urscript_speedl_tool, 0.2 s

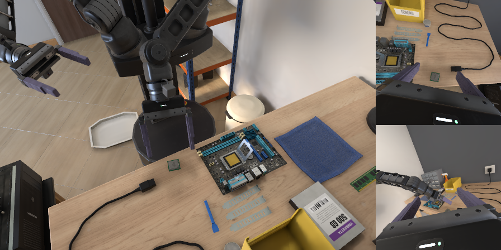R -333 374 477, 90 7 -44, -44 8 -89, 110. L -86 557 359, 8 81 -58, -98 -4 -19, 110. Camera 656, -5 78 62, 100 7 0

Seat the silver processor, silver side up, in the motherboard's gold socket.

speedl(in_tool([0.000, 0.000, 0.000, 0.00, 0.00, 0.00]), a=5) # right
rq_move(0) # right
speedl(in_tool([-0.090, 0.003, 0.051, 0.14, -0.24, 0.06]), a=5) # left
rq_move(0) # left
